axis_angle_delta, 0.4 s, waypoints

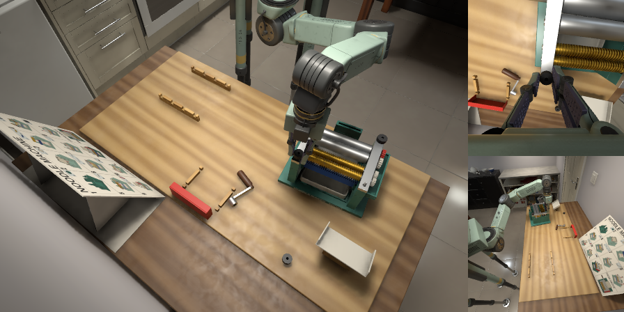R 753 76 162, 0 0 -100, 28 96 1, 23. Base. Camera 1196 -12 795, -54 -9 -83, -12 99 -3

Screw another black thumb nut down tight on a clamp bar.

position: 0.0 0.0 -0.1; rotation: 0.00 0.00 1.00 55.8; gripper: 3.8
base: 0.0 0.0 0.0
